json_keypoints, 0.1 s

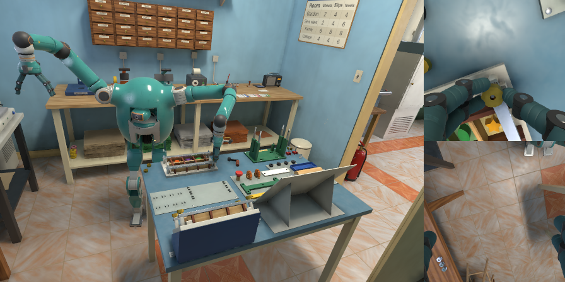R 373 -481 408, 0 0 -100, 0 100 0, 126, tips 0 -75 146, 12 74 147, -12 74 147. L 457 424 77, 1 -1 -100, 98 -20 1, 15, tips 0 17 145, 12 -13 146, -12 -17 147. Base. Camera 1650 128 805, -87 19 -45, 17 98 9
{"right": {"points": [373.0, -481.3, 527.6, 373.0, -554.2, 407.5, 373.1, -408.1, 407.7], "thumb": [0.0, -74.9, 145.6], "index": [11.5, 73.6, 146.7], "middle": [-11.5, 73.6, 146.7]}, "left": {"points": [456.0, 424.8, 197.0, 473.7, 420.3, 77.1, 439.9, 427.3, 76.8], "thumb": [0.0, 16.9, 145.4], "index": [11.5, -12.7, 146.2], "middle": [-11.5, -16.9, 146.5]}, "base": [0.0, 0.0, 0.000]}

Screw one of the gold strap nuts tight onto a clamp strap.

{"right": {"points": [373.1, -481.5, 527.7, 373.1, -554.4, 407.6, 373.3, -408.3, 407.8]}, "left": {"points": [456.4, 422.9, 197.0, 464.9, 415.9, 77.1, 449.6, 429.1, 76.9], "thumb": [0.0, 3.2, 140.1], "index": [11.5, -4.7, 143.0], "middle": [-11.5, -4.9, 142.5]}, "base": [0.1, 0.1, 0.000]}
